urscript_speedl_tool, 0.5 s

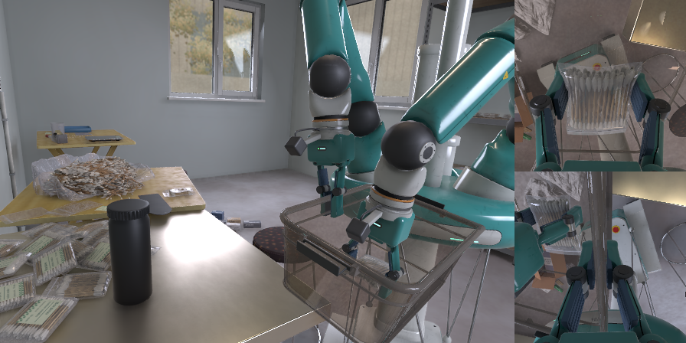R 144 194 557, 9 99 -10, -68 14 72, 9. L 196 292 489, -11 99 11, -68 -15 72, 59. Camera 356, 1 23 97, 100 -4 0

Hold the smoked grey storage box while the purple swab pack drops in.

speedl(in_tool([0.000, 0.000, 0.000, 0.00, 0.00, 0.00]), a=5) # right
rq_move(255) # right
speedl(in_tool([-0.001, -0.001, 0.001, 0.00, -0.01, 0.01]), a=5) # left
rq_move(39) # left
